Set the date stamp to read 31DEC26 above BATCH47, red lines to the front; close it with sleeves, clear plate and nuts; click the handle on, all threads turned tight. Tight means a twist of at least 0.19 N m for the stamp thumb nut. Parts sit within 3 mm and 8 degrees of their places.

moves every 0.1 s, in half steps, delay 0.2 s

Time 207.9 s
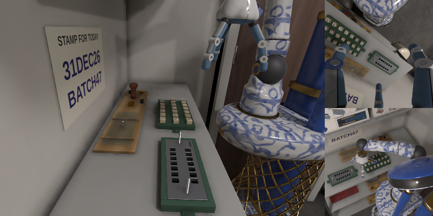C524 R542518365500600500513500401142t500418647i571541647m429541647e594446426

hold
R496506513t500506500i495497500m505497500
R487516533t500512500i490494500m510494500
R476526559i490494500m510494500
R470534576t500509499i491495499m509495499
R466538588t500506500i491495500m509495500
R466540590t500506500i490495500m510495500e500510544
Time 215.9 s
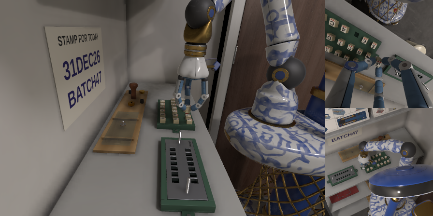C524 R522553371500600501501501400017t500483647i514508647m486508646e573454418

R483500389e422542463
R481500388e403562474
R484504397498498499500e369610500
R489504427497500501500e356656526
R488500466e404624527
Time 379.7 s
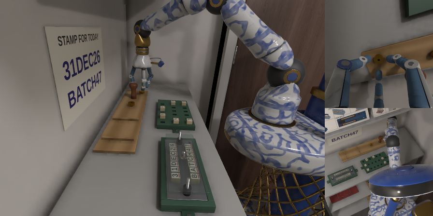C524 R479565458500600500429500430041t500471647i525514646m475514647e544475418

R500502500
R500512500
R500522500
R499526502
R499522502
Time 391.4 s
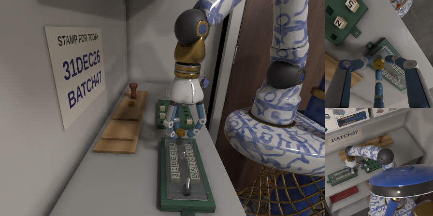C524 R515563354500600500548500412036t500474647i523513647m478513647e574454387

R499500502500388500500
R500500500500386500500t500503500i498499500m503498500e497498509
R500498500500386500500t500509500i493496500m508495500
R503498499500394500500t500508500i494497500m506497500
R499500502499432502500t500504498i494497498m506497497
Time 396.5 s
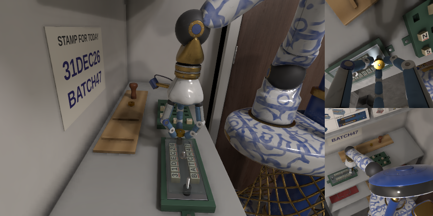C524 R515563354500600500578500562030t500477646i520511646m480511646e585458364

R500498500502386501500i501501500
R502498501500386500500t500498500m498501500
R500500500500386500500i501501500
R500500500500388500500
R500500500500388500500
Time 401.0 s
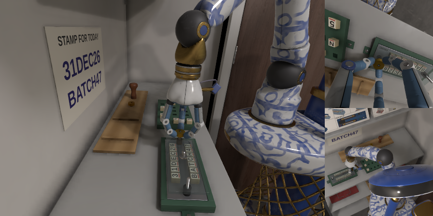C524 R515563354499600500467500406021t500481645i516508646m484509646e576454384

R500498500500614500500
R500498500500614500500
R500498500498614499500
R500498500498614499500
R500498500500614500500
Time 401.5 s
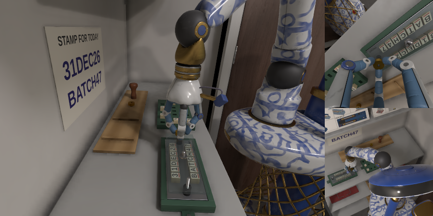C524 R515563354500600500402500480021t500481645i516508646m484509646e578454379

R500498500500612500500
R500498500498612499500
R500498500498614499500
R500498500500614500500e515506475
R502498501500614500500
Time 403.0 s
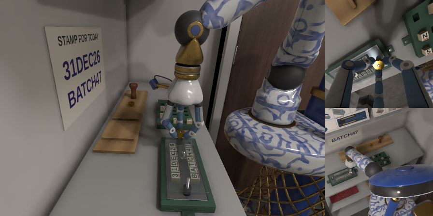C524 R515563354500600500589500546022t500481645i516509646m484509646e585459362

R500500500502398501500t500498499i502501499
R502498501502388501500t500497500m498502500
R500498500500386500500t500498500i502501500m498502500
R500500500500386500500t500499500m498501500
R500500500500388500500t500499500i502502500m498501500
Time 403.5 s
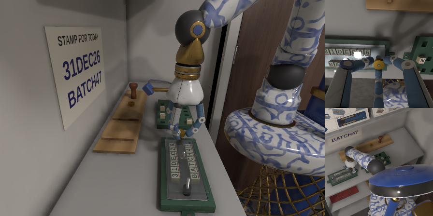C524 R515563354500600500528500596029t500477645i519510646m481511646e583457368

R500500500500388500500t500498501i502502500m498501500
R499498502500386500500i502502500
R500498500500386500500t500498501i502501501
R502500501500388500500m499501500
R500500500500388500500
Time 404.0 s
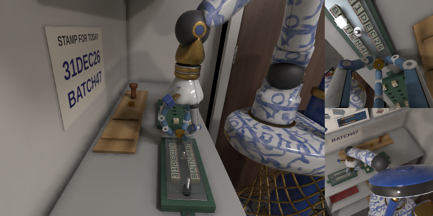C524 R515563354500600500432500573034t500475646i521512646m478512646e580455375

R499500502500386500500e492498512
R500500500502386501500t500499500
R500500500502386501500
R500500500500388500500
R500500500500388500500
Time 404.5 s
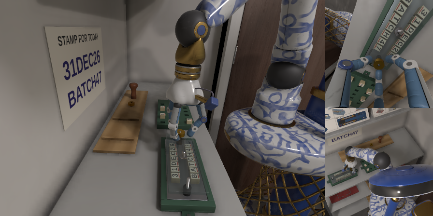C524 R515563354499600500401499489036t500474646i523513647m478513646e578454378

R500498500502386501500
R500498500502386501500
R500500500501386498500
R500500500501388498500
R500500500500388500500
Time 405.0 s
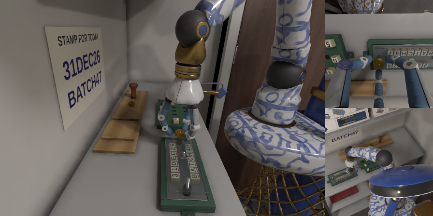C524 R515563354500600500459500409036t500474646i523513647m477513646e576454383

R500498500499386502500
R499500502501386503500
R500500500502386501500e496500507
R502500501502386501500
R500500500500386500500
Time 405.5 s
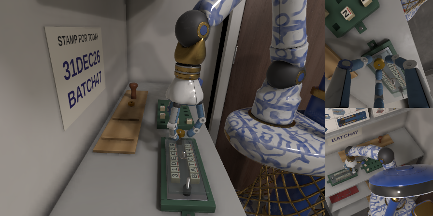C524 R515563354500600500565500424036t500474646i523513647m478513646e573454387

R499498502500388500500
R500500500500388500500t500505500i494497500m505497500
R500500500502386501500t500511500i490494500m509494500
R500500500502410501500t500511500m510494500
R500500500500456500500t500503499i495497498m504498498
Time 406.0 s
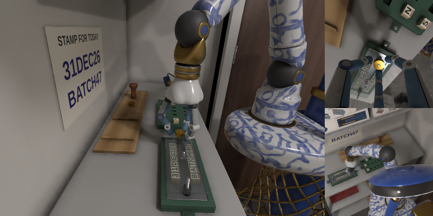C524 R515563354500600500599500517028t500478646i519510647m481511647e571454391

Rt500503497i492495495m507497496
Rt500504497
R500498500500500500500i493495496
hold
hold
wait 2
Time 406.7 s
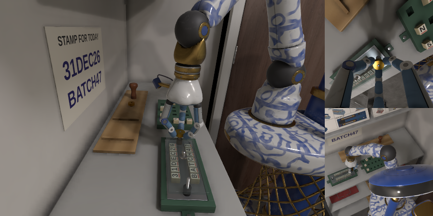C524 R515563354500600500593500536022t500481646i516510647m483509646e571454392

hold
R501496498
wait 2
Rt500505498i493494496m507497497
R500498500500508500500t500508496i489491493m511495494
R500498500500546500500t500515492i480486487m520489488
R500498500498586499500t500521489i474483481m526485482
R500498500498608499500i473485481
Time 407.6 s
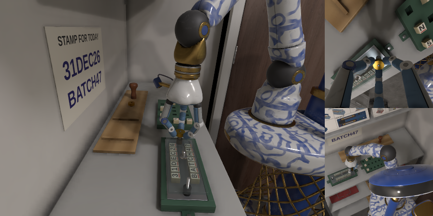C524 R515563354500600500595500530021t500481646i516509646m484509646e571454392

R499496502500614500500t500520489m523484483
R499496502500614500500m522483484
R500498500500614500500e511498479
R500498500500614500500
R500498500500614500500
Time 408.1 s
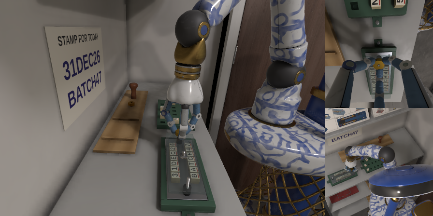C524 R515563354500600500578500438019t500482645i516508646m486510645e573454389

R500498500498614499500
R500498500498612499500
R500496500498612499500m522482484
R500496500500614500500
R500498500500614500500
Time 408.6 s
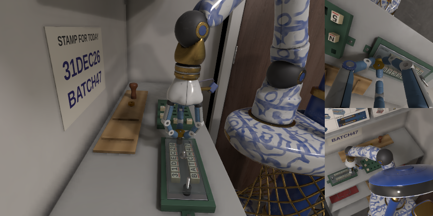C524 R515563354500600500487500401019t500482645i516508646m486510645e575454384

R500498500498614499500
R500498500498614499500
R502498501500614500500
R500498500500614500500i473486482m522482483e513502479
R500498500498614499500
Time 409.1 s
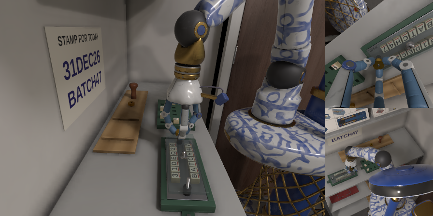C524 R515563354500600500408500461019t500482645i516508646m486509645e577454381

R500498500500612500500
R500498500500612500500
R500496500499614502500
R500496500499614502500
R502498501500614500500i475484483m523482483
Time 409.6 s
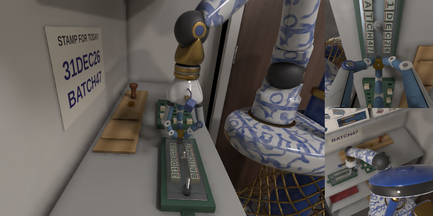C524 R515563354500600500419500559019t500482645i514509646m485509645e579455376

R500498500498614499500
R500498500498614499500e513506473
R501498498500612500500
R501498498500612500500
R501498498500614500500
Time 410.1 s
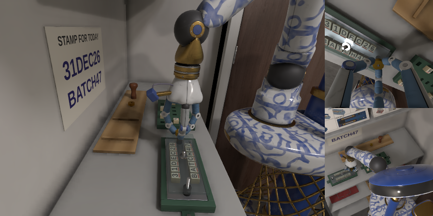C524 R515563354500600499509501600019t500482645i514509646m485508645e581456370

R501498498500614500500
R501498498500606500500t500516492i481487488m518487488
R500498500499568502500t500506498i493495497m506495497
Rt500499500i500501500m499500500
R498500499500504500500t500499500i501501500m499500500
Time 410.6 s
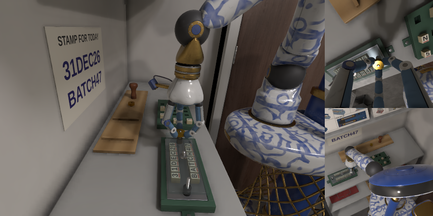C524 R516563354500600500588500548019t500482645i515509646m485509645e585459363

Rt500498499i501501499m498500499
Rm499500499
Rt500499500
Rt500501500m500499500
R500498500500492500500t500498500i502500499m498501500
R500498500500454500500t500498500
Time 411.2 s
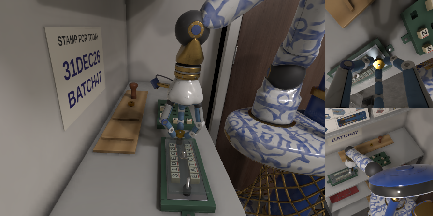C524 R515563354500600500590500544026t500479645i518511646m482510645e585459362

R500500500500412500500
R499500502502390501500i501501500
R500500500502388501500t500499501i503502501m498501501
R502498501500388500500t500498501
R500498500500386500500t500498501m498501501
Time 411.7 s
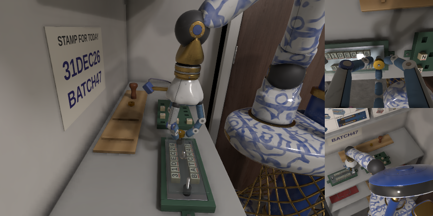C524 R515563354500600500538500593030t500477645i520512646m480511646e583457368

R499500502500386500500t500498500
R500500500500386500500m499501500
R500500500500386500500t500499500e493498515
R500500500502388501500
R500500500502388501500
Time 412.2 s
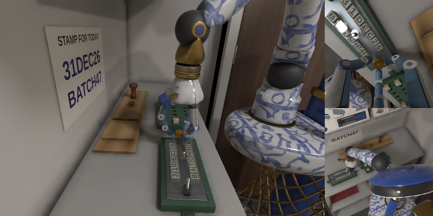C524 R515563354500600499448500585035t500475646i522513646m478512646e580455373

R500498500500386500500
R500498500500386500500
R500500500502388501500
R499500502502388501500
R500500500501386498500
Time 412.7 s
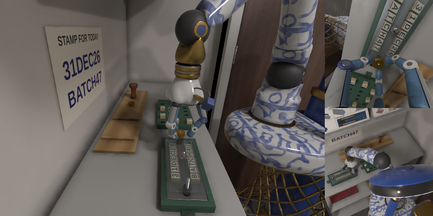C524 R515563354499600500400499499035t500474646i522513646m478513646e578454378

R502500501501386498500
R500500500500386500500
R500498500500388500500
R500498500502388501500
R500500500502386501500
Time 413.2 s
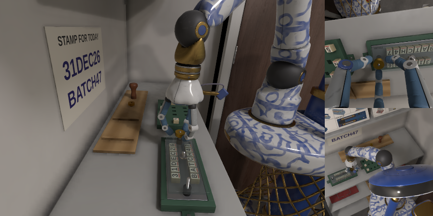C524 R515563354500600500450500414035t500474646i522513646m478513646e576454382

R500500500500386500500e495500509
R500500500500386500500
R500500500500386500500
R499500502500388500500
R499500502500388500500
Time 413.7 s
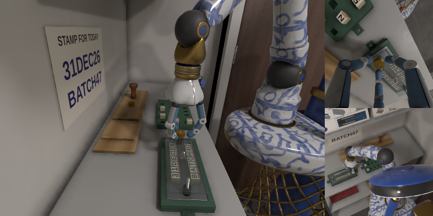C524 R515563353500600500548500412035t500474646i522513646m478513646e574454386

R500500500502386501500
R501498498502386501500t500502500i498499500m502499500
R500498500500386500500t500508500i493496500m507496500
R500500500500394500500t500511500i490494500m510494500
R500500500500434500500t500503499i496498498m504498498
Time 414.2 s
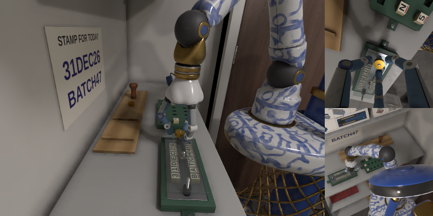C524 R515563354500600500600500496034t500475646i521512646m478512646e572454390

R500500500500474500500t500509496i487492493m513492493
Rt500517490i478486484m524488484
Rt500519490i476485484m525487484
R499498502499508502500t500513493i482488489m519491489
R499498502500546500500t500513494m519492490
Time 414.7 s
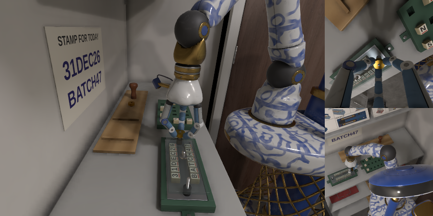C524 R515563354500600500593500536020t500483645i515510645m484508645e570455392

R499498502498586499500t500514493i480487488m520491489
R500498500498606499500t500516492i477486486m523489487e513498481
R500498500500610500500t500518490i474485483m524487484
R500498500500610500500t500520489i473485481m525487483
R502498501500610500500
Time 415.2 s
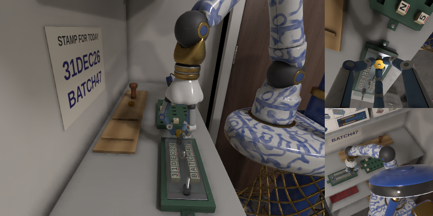C524 R515563354500600500594500467019t500483645i517508646m486508645e572454389

R502498501500610500500i472485481
R500498500500610500500
R500498500498610499500
R500498500498610499500
R502498501500610500500
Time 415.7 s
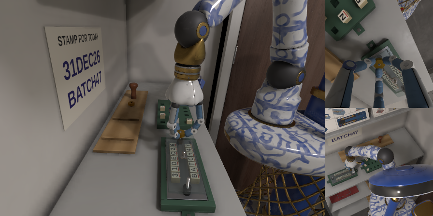C524 R515563354500600500532500405019t500483645i517508646m486508645e574454386

R503498499500610500500
R501498498500610500500
R501498498498610499500e509500480
R501498498498610499500
R501498498500610500500
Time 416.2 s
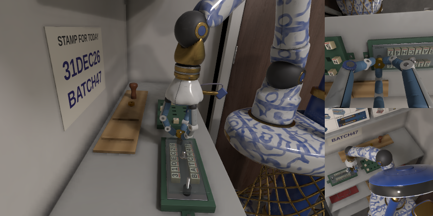C524 R515563354500600500438500422019t500483645i517508646m485508645e576454383

R501500498500610500500
R501500498499610502500
R501498498499610502500
R499498497500612500500
R499500497498610499500
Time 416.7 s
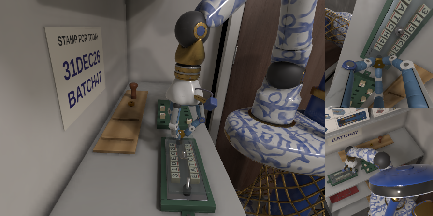C524 R515563354500600500401500510019t500483645i516509646m485508645e578454378

R499500497498610499500
R499498497500610500500
R498498499500610500500e513506473
R498500499499610502500
R498500499499604502500i471486481m524487484
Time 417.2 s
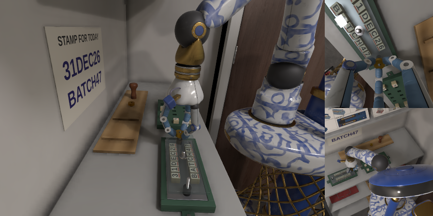C524 R516563354500600500455500589019t500483645i517508646m486509645e580455374

R498498499500568500500
Rt501519489i471488481
hold
Rt501519490i470488481m522484485
R497500501500508500500
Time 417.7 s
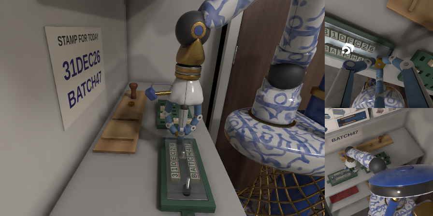C524 R516563353500600500513500599019t500483645i518508646m487510645e582456369

R497500503500542500500
R497500503500574500500
R497498501500558500500t501519489i469489479m521484484
R497498501500526500500
Rt501519489i468490480
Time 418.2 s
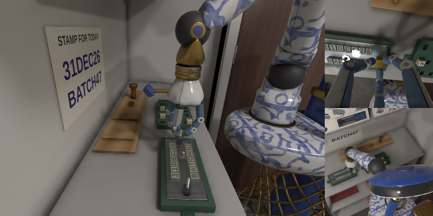C524 R516563353500600500547500588019t500483645i518507646m487510645e583457367

Rt501519490m520483485
Rt501514493i475492486m516487490
Rt500505498i491497496m505495497
Rt500499500i501500500m499500500
Rt500499500m499500500
Rt500498500i501501500m499500500
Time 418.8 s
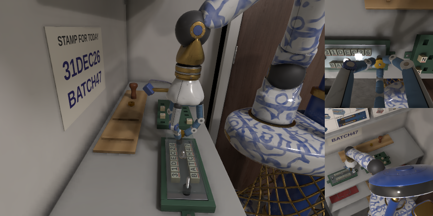C524 R516563353500600500549500587020t500483645i519507646m487511645e583457366

Rt500498499i502501499m499500499
Rt500495500i504503500m495502500
Rt500493500i503504500m493502500
Rt500495501i502504501m492502501
Rt500497501m495500501
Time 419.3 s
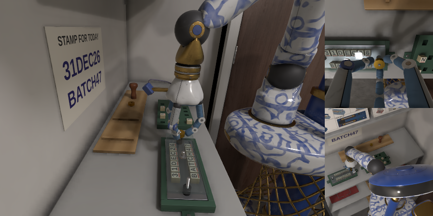C524 R515563354500600500550500587032t500476645i523510646m481513646e583457366

R499498502500496500500t500497501i502503501m497500501
R494486511500486500500
R487474521500472500500
R478478533500466500500
R473490542500464500500
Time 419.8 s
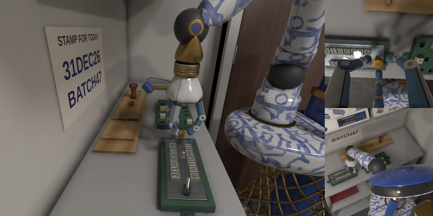C524 R514561356500600500540500591040t500472646i525514647m476514647e583456369

R470498545500462500500m499500500
R470500547500462500500
R470500547502462501500
R470500545502462501500
R470498545500464500500
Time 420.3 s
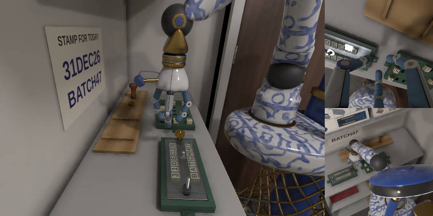C524 R507559366500600500511500599041t500472647i525514647m475514647e578456373

R470498547499464502500
R470500547499462502500
R470500545500462500500
R470500545502464501500
R472500545502464501500
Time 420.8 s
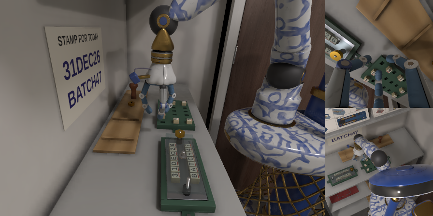C524 R499559378500600499477501597041t500472647i525514647m475514647e572457377

R472500545500462500500
R470500547500462500500
R470500547500462500500
R470498545500464500500
R470500545500464500500
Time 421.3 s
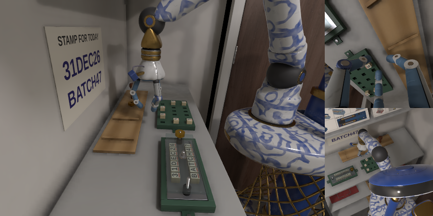C524 R491559390500600500445500584041t500472647i525514647m475514647e564460382

R470500545502462501500
R470500545501462503500
R471500547499462502500
R470500547500464500500
R470498547500464500500
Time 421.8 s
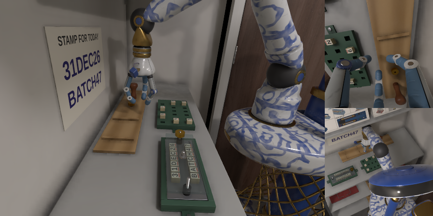C524 R484559402500600500420500560041t500472647i525514647m475514647e557463388

R470500545500462500500
R472500545500462500500
R471506543502464501500
R474514540501464503500e475522519
R482522528499468502500
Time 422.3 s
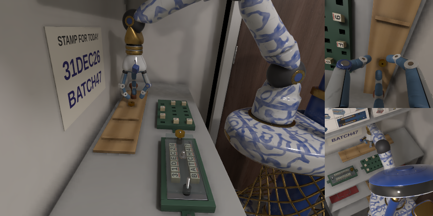C524 R476559414500600500405501530041t500472647i525514647m475514647e550468396

R491526514500474500500
R496518505500484500500
R499510502
hold
hold
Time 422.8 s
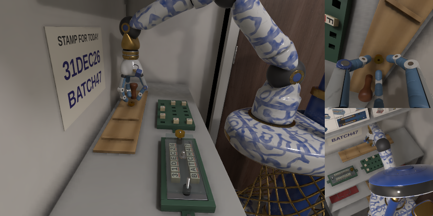C524 R472565419500600499400500508041t500472647i525514647m475514647e545472399

hold
R500512500
R499524502
R499526502
R501520503
R502512501
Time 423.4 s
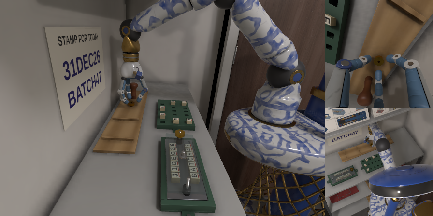C524 R472568419500600499400500508041t500472647i525514647m475514647e544473400

hold
hold
Rt500503500i497498500m503499500
Rt500508500i492495500m508496500
Ri494497499m506497499
Rt500504499i494497498m506496498
